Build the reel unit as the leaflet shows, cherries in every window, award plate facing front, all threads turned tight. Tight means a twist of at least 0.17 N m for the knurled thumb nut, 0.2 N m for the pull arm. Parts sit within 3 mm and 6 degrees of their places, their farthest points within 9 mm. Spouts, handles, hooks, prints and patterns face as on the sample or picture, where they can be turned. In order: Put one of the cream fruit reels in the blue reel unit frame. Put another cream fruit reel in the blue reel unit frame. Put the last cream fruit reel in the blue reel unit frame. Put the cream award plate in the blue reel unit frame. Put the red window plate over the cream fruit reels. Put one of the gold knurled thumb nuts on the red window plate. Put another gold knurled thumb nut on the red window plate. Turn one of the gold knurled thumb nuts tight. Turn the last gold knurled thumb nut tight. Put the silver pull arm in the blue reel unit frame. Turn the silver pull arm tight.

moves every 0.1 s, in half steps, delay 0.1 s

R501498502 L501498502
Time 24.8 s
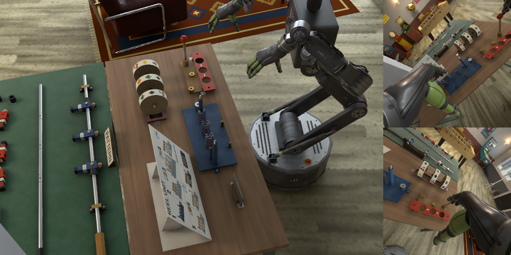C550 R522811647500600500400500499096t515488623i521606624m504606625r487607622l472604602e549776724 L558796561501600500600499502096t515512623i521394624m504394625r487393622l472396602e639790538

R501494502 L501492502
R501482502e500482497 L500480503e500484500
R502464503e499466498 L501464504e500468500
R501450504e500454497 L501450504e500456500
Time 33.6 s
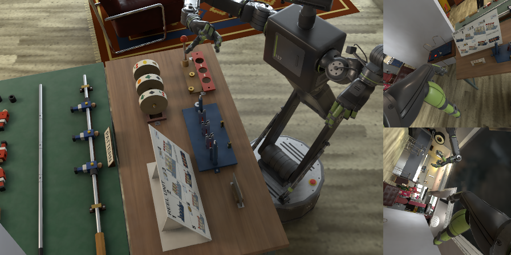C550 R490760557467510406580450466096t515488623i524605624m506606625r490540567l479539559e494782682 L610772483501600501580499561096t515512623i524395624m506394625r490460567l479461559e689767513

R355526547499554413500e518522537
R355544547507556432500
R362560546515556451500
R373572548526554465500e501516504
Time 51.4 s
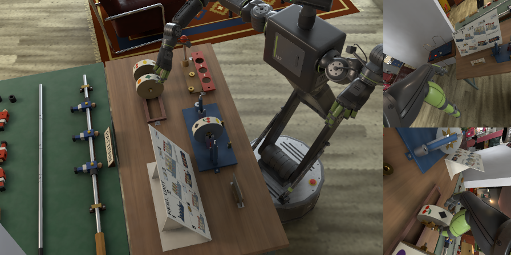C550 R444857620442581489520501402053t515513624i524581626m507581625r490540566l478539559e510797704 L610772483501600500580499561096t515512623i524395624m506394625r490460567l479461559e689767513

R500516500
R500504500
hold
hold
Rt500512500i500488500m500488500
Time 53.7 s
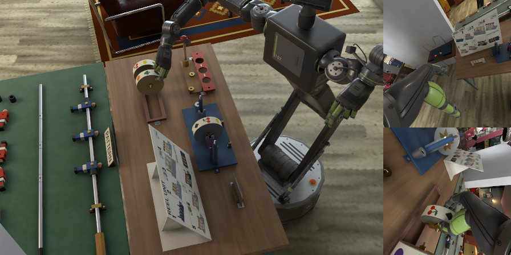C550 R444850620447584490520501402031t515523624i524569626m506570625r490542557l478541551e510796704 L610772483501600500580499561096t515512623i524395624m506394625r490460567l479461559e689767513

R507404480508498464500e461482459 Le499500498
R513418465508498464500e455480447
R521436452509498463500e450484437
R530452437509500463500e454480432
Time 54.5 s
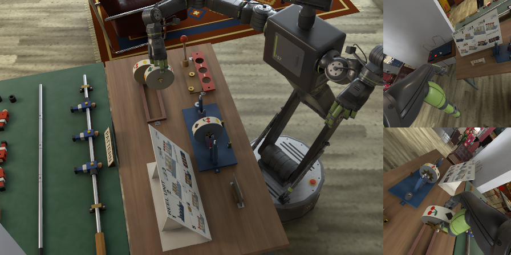C550 R455824599502600500522500402031t515523624i524569626m506570625r489542556l478541551e491789676 L610772483501600501580499561096t515512623i524395624m506394625r490460567l479461559e689767513

R538476421508500464500
R540476420508500464500e477484410
R540478420508500464500
R538478421508500464500
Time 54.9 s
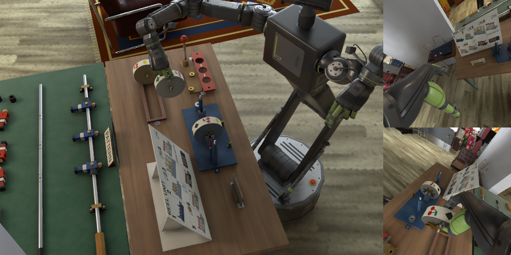C550 R464819581529595507522500402031t514523624i524569626m506570625r489542556l478541551e486786657 L610773483501600500580499561096t515512623i524395624m506394625r490460567l479461559e689767513

R539484428508500464500
R543494437508500464500
R547510452509500463500
R550526467509500463500e500528460
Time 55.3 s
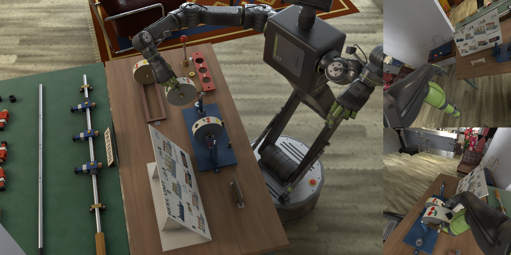C550 R472817568551585511522500402031t514523624i524569626m506570625r489542556l478541551e485788643 L610773482501600501579499561096t515512623i524395624m506394625r490460567l479461559e689767513

R552544479508500464500
R553562487507500462500
R545578493506500468500
R529586496504502479500t507540483r500501500e506570491
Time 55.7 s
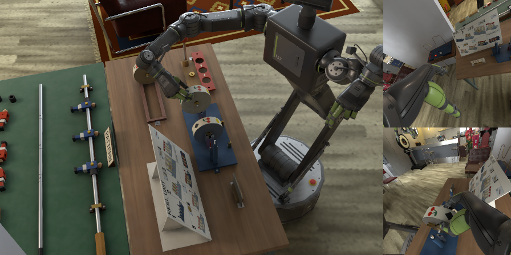C550 R485828561575564517522500402031t514523624i524569626m506570625r489542556l478541551e485800637 L610773483501600501580499561096t515512623i524395624m506394625r490460567l479461559e689767513

R514580499503502490500e508566491
R506560501499500496500
R502532503
R500512503
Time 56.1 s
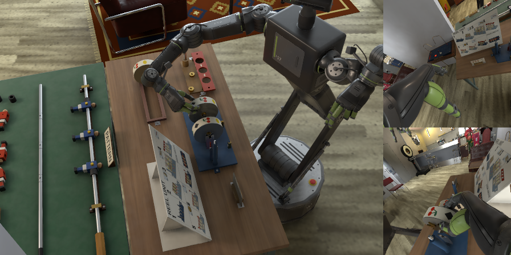C550 R488842561579559517521500402031t515523624i524569626m506570625r490543556l478541551e486810636 L610773483501600501580499561096t515512623i524395624m506394625r490460567l479461559e689767513

R500502503
hold
hold
hold
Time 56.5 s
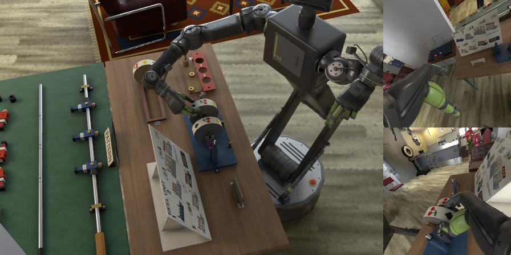C550 R488845561579559517522500402031t515523624i524569626m506570625r490543556l478541551e487811636 L610773483501600501580499561096t515512623i524395624m506394625r490460567l479461559e689767513

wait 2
R500496507
hold
R501496504
R501496502502500499500
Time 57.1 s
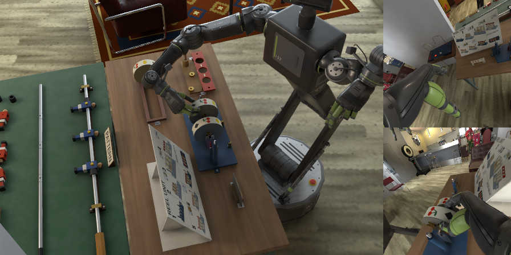C550 R488844561579559517522500402031t515523624i524569626m506570625r490543556l478541551e487811636 L610773483501600501580499561096t515512623i524395624m506394625r490460567l479461559e689767513

hold
R500498503
R498508504502502496500
R495518506506504491500
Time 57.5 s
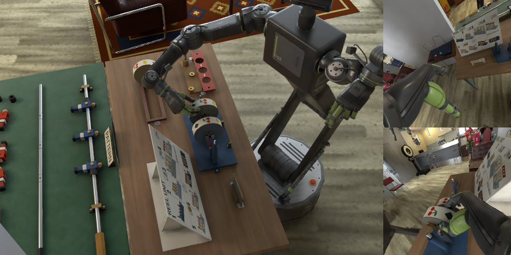C550 R488845561579558518522500402031t515523624i524569626m506570625r490543556l478541551e487811636 L610773483501600501580499561096t515512623i524395624m506394625r490460567l479461559e689767513

R495524506507504490500
R495524504507504492500
R497522502
R498520504503500498500
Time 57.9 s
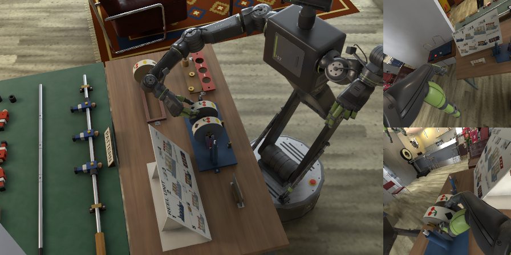C550 R487849562583553518519503402031t515523624i524569626m506570625r490543556l478541551e488814633 L610773483501600501580499561096t515512623i524395624m506394625r490460567l479461559e689767513

R501516504
R501514504500500500500
R499508506
hold
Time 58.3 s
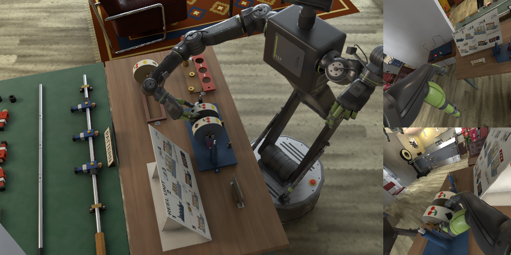C550 R488854561584552518519504402031t515523624i524569626m506570625r490543556l478541551e489816632 L610773482501600501579499561096t515512623i524395624m506394625r490460567l479461559e689767513

hold
hold
R498496504500500503500
hold
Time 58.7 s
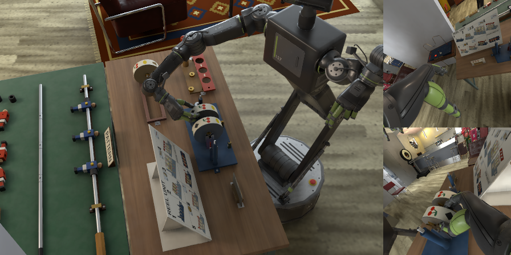C550 R488854561583552518519504402031t514523624i524569626m506570625r490543556l478541551e489816632 L610773482501600501580499561096t515512623i524395624m506394625r490460567l479461559e689767513

R498494504501500504500
R498492504499500506500
R496492505499500506500
R496492505499500506500
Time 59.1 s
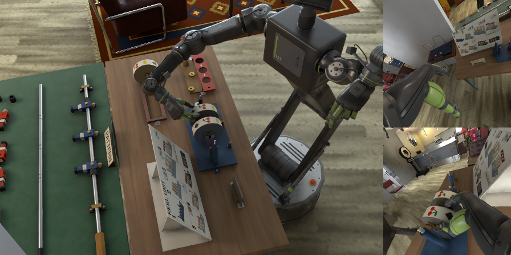C550 R488854562582555518519504402031t514523624i524569626m507570625r490543556l478541551e488815633 L610773482501600501580499561096t515512623i524395624m506394625r490460567l479461559e689767513

hold
R498494504501500504500
R498500504
R496504505
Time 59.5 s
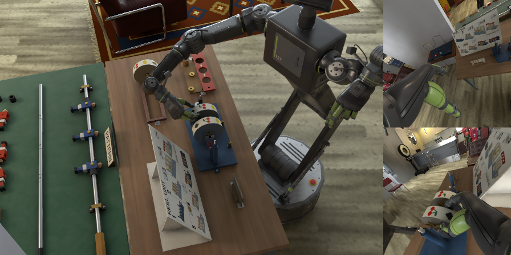C550 R488854561580557518519504402031t514523624i524569626m507570625r490543556l478541551e488815634 L610773483501600501580499561096t515512623i524395624m506394625r490460567l479461559e689767513

R496504505
R498500504
hold
hold
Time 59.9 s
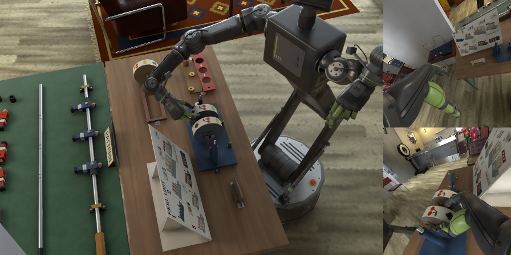C550 R488855561580557518519504402031t514523624i524569626m507570625r490543556l478541551e488815633 L610773482501600501580499561096t515512623i524395624m506394625r490460567l479461559e689767513

hold
R496498505500502503500t504522494i498488497m499488496
Rt500499500i500499500m500499500
Rt500498500i500502500m500502500
R499498506500500500500t500496500i500504500m500504500
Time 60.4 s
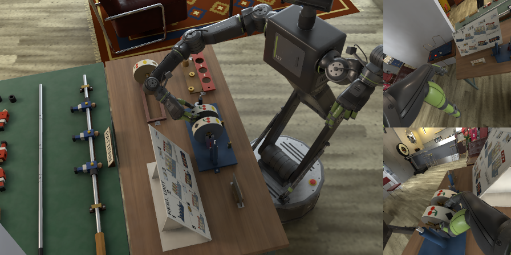C550 R488855561580558518519504402034t514522624i524571626m506572626r490543556l478541551e488815634 L610773482501600501580499561096t515512623i524395624m506394625r490460567l479461559e689767513

R499498506t500491499i500509499m500509499r500499502l500499501
Rt501493500i500508499m500509499r500500504l501497503
Rt501496500i500504499m500504499r500499504l501498505
Rt501500501i500499500m500498500r501497504
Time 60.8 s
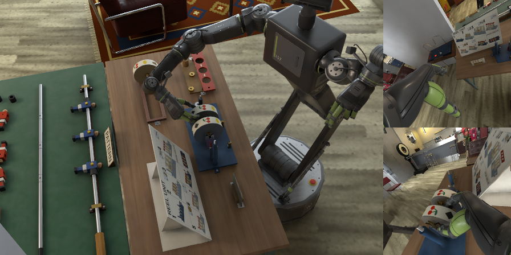C550 R487855562580557518519504402051t514514624i524579625m507581625r490543559l478539553e488815634 L610772483501600501580499561096t515512623i524395624m506394625r490460567l479461559e689767513

Rr500497504
Rt500501500r500499504l500501503
Rt500501500r500501503
Rr500500502l500500502
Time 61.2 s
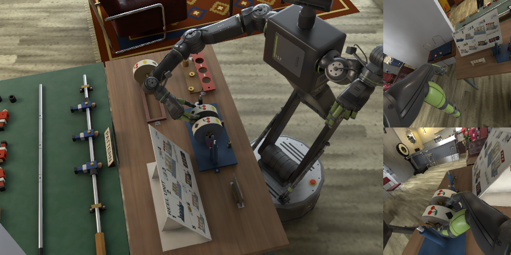C550 R487855562580557518519504402048t515515625i524578625m507578625r490540563l478539556e488815634 L610773483501600501580499561096t515512623i524395624m506394625r490460567l479461559e689767513

Rr500500502l500500501
R501486502l500500501
R501466502l501500501
R501440504e490468510
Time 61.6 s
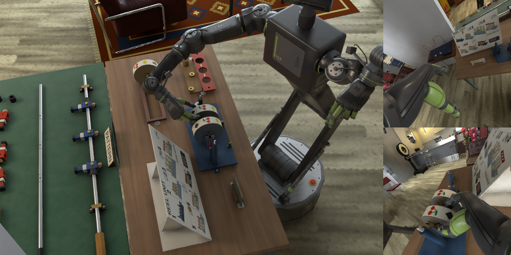C550 R487854562580557518519504402047t515516624i524577625m507578625r490540566l478540559e488815634 L610773483501600501580499561096t515512623i524395624m506394625r490460567l479461559e689767513

R501418504
R494410512498500504500t500496500i500504500m500504500
R482412529498498511500
R464432552496498518500
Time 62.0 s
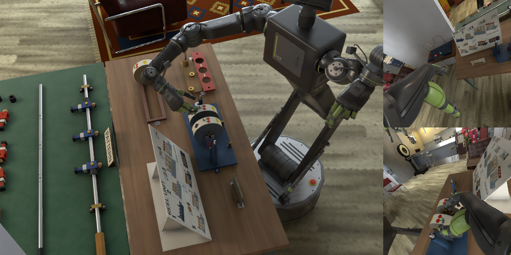C550 R486836563579559517519504402050t515514625i524579625m507579625r490540566l479540559e485805639 L610773483501600501580499561096t515512623i524395624m506394625r490460567l479461559e689767513

R449462571492500526500e494462555
R438486584491500532500
R438492587491498534500
R438494587491498534500
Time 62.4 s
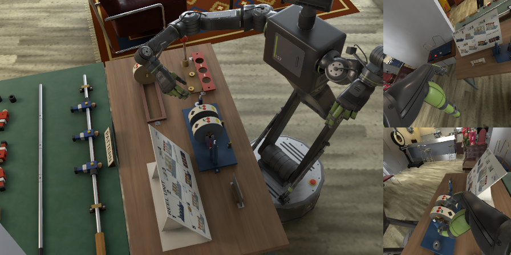C550 R474830578565575514519503402054t515512624i524581625m507581625r490540566l479540559e485799652 L610772483501600501580499561096t515512623i524395624m506394625r490460567l479461559e689767513

R440494583493498533500
R438496584493498533500e508482554
R438496584493498533500e511482554
R439496586491498534500
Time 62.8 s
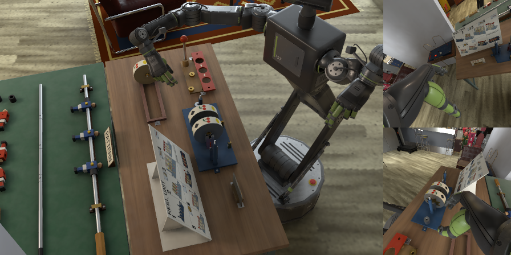C550 R460830596544589510519502402054t515512624i524581625m507581625r490540566l479540559e487795664 L610773483501600501580499561096t515512623i524395624m506394625r490460567l479461559e689767513

R441496585491498534500
R441496585491500534500
R440496583493500533500
R440496583493498533500
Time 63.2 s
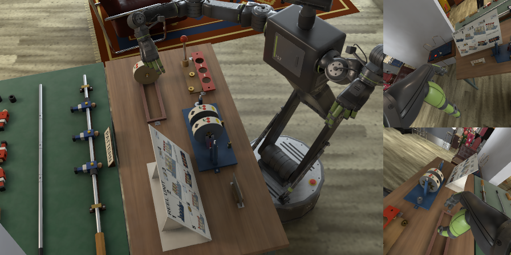C550 R448829612523597505520501402054t515512624i524581625m507581625r490540566l479540559e489795673 L610772483501600501580499561096t515512623i524395624m506394625r490460567l479461559e689767513

R440498583492498536500e517492540
R441502585492498536500
R441506582493498533500
R449524571492500529500
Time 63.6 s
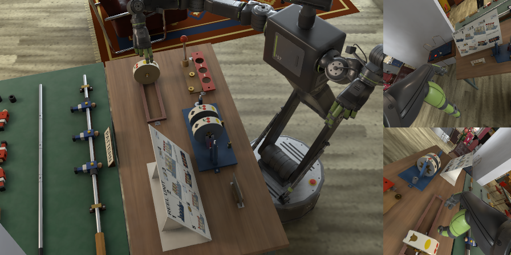C550 R432830632494600499521500402054t515512624i524581625m507581625r490540566l479540559e493794682 L610772483501600501579499561096t515512623i524395624m506394625r490460567l479461559e689767513

R461550555494500522500
R475560534496500515500
R490550513
R500532503
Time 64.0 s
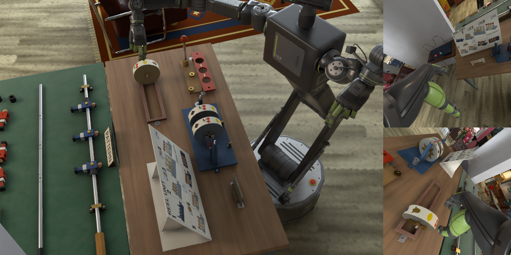C550 R423840642480598495521500402054t515512624i524581625m507581625r490540566l479540559e495798685 L610772483501600500580499561096t515512623i524395624m506394625r490460567l479461559e689767513

hold
R503500500
hold
hold
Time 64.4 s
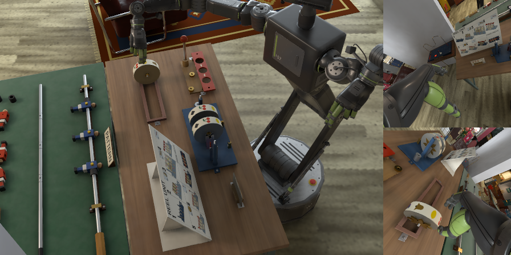C550 R423843642480598495521500402054t515512624i524581625m507581625r490540566l479540559e495799686 L610772483501600500580499561096t515512623i524395624m506394625r490460567l479461559e689767513

hold
R502498499
R502498496
hold
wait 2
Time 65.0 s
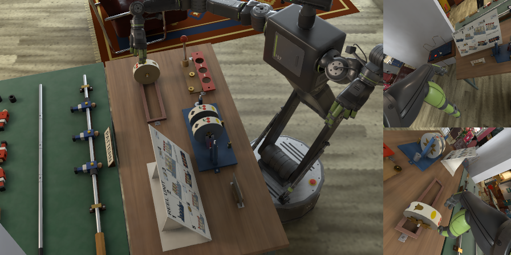C550 R423843642480598495521500402054t515512624i524581625m507581625r490540566l479540559e495799686 L610772483501600500580499561096t515512623i524395624m506394625r490460567l479461559e689767513

R502514503t500501500m500499500
R504532505501500502500
R504540505
R502540503
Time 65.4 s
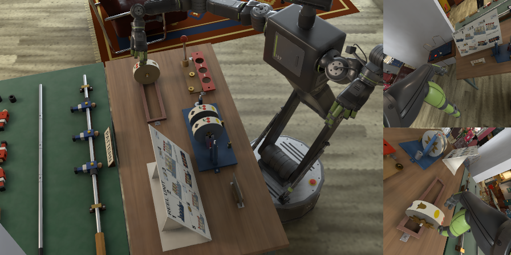C550 R424849642479598496521501402053t515513624i524581625m507581625r490540566l479540559e496800686 L610772483501600500580499561096t515512623i524395624m506394625r490460567l479461559e689767513

R501536502
R502528499
R502514499
R500502500500502500500
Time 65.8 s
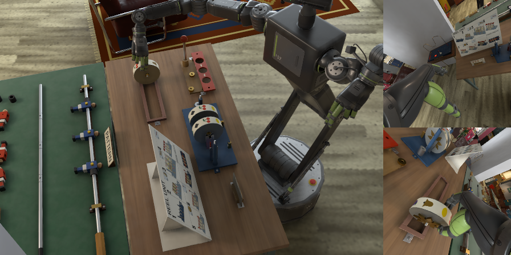C550 R424855642479598496521500402053t515513624i524581625m507581625r490540566l479540559e496802686 L610772483501600500580499561096t515512623i524395624m506394625r490460567l479461559e689767513

R501498502
R503498500
hold
Rt500506500i500494500m500494500
Rt500512500i500488500m500488500
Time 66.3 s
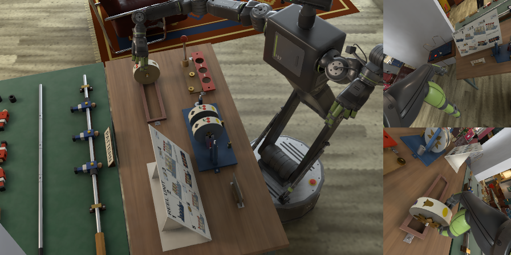C550 R424855642479598496520500402051t515514625i524580625m507579625r490540566l479540559e496802686 L610772483501600500580499561096t515512623i524395624m506394625r490460567l479461559e689767513

Rt500512500i500488500m500488500
Rt500499500i500488500m500488500
Rt501505499i499498500m500497499
Rt502523494i498493498m499492496r500500497l500500498
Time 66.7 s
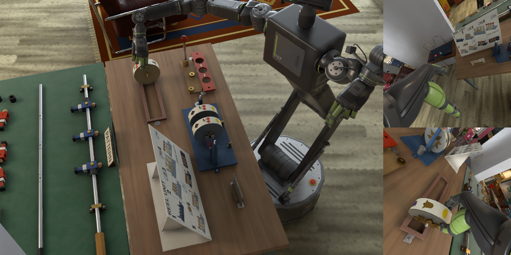C550 R424855642479598496520501402035t515518625i524568626m507568626r490540566l479540559e496802686 L610772483501600500580499561096t515512623i524395624m506394625r490460567l479461559e689767513

Rt504541485i498489495m499488493
Rt504541484i498483494m499483492r500500497l500500497
Rt504540483i498479493m499478491r500500497
Rt504539484r500500497l501501498
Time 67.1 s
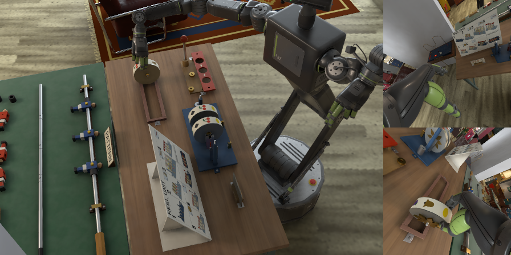C550 R424855642479598496520501402032t515524624i523570625m506571625r490540563l479540556e496802686 L610772483501600500580499561096t515512623i524395624m506394625r490460567l479461559e689767513

Rr500500497l501501498
Rr500500497l501501498
hold
R501494502t504540483i498480494m500480492r500501497l500500498
R503476500
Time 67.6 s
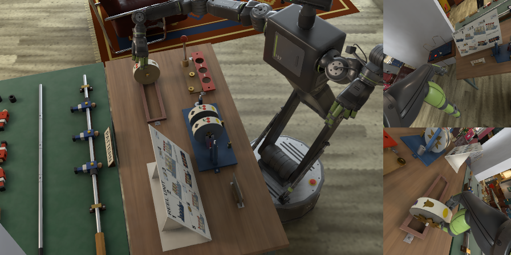C550 R424855642480598496521501402031t515523624i523570625m506570625r490540559l479541553e496802686 L610772483501600500580499561096t515512623i524395624m506394625r490460567l479461559e689767513

R504454499500500503500l500500498e503480510
R512432499498498507500e512472523
R522414499496498511500m498479492r499501499l500501499
R534402492495500516500
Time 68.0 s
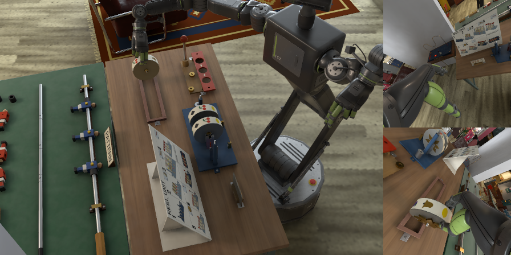C550 R425843642475597495521500402031t515523624i524569625m507570625r490541557l479541551e499798691 L610772483501600500580499561096t515512623i524395624m506394625r490460567l479461559e689767513

R542400479493500520500
R551420451494498519500r500501499
R556446425495500516500
R557470407495500514500
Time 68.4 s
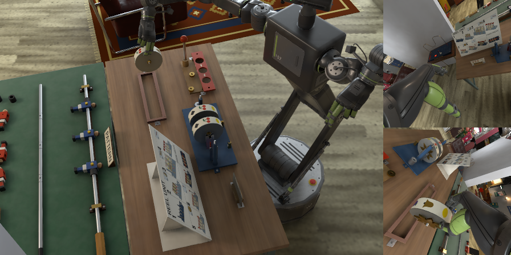C550 R435826632462592491521499402031t515523624i524569625m506570625r490542556l478542551e505795699 L610772483501600500579499561096t515512623i524395624m506394625r490460567l479461559e689767513

R558482401496500511500
R557488399497500510500
R556488402498500511500
R556488402497498512500
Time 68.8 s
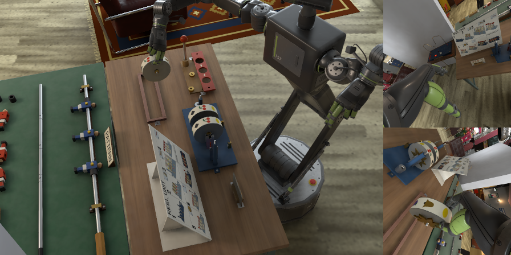C550 R446824611454588489521499402031t515523624i524569625m506570625r490543556l478542551e504795697 L610772483501600500580499561096t515512623i524395624m506394625r490460567l479461559e689767513

R556486402496500511500e471498469
R556486402496500511500e467496460
R558486401497500512500e464496449
R556488402498500511500e461498439
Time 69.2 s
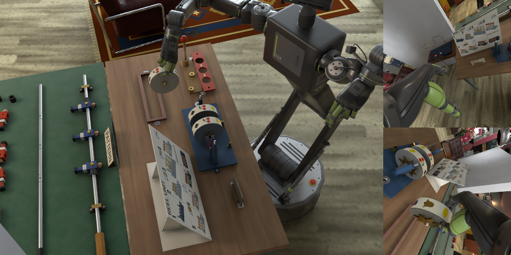C550 R458821589447584487522499402031t515523624i524569625m506570625r490543556l478542551e497795688 L610772483501600500580499561096t515512623i524395624m506394625r490460567l479461559e689767513

R556488402497500512500e461496429
R555488403497500512500
R558486404497500512500
R558486404497500512500t503540483
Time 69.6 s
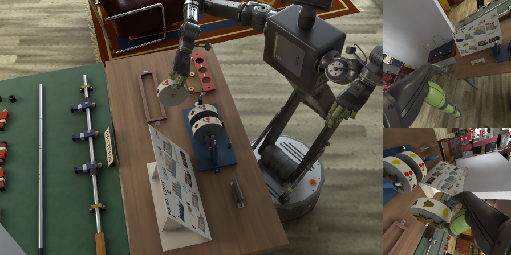C550 R469819568440578485522499403031t515523624i524569625m506570625r490543556l478542551e489794671 L610772483501600501580499561096t515512623i524395624m506394625r490460567l479461559e689767513

R556486405496500511500
R555486403496500511500
R556488405497500512500e490488387
R560492407498500514500
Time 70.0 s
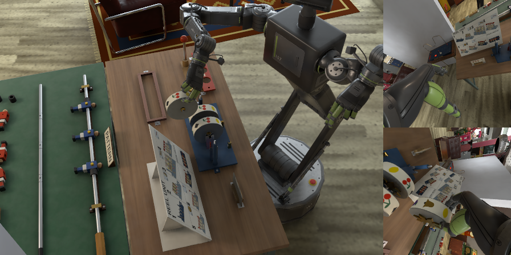C550 R481817546434573484522499403031t515523624i524569625m506570625r490543556l478542551e485793648 L610773483501600501579499561096t515512623i524395624m506394625r490460567l479461559e689767513

R568496414496500515500
R579512433496500518500
R591532454494500519500
R595550476494500522500
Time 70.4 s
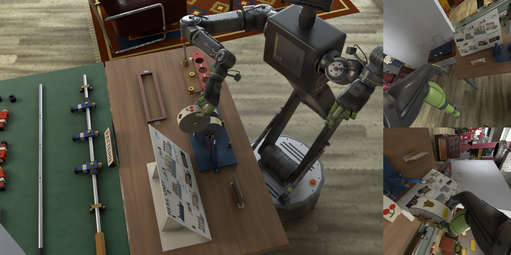C550 R497820530425564482522499402031t515523624i524569625m506570625r490543556l478542551e487794626 L610773482501600501580499561096t515512623i524395624m506394625r490460567l479461559e689767513

R587564492493500520500
R560578500496498515500e517546457
R534586502499498508500e515548474
R514572502498500504500e510540487
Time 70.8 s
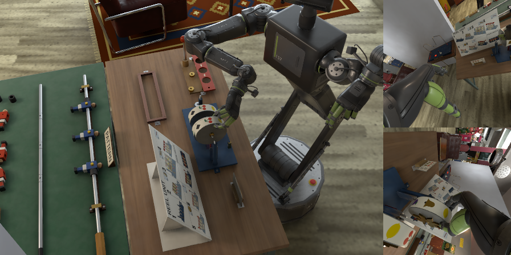C550 R511836528419555480523499403031t515523624i524570625m506570626r490543556l478542551e491804616 L610773483501600501580499561096t515512623i524395624m506394625r490460567l479461559e689767513

R502548503
R500522503t502540483
hold
R502498503
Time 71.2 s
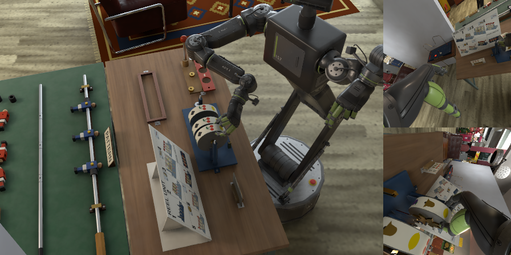C550 R511843528418554480523499403031t514523624i524569625m506570626r490543556l478542551e492808616 L610773483501600501580499561096t515512623i524395624m506394625r490460567l479461559e689767513

hold
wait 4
R499496506
hold
hold
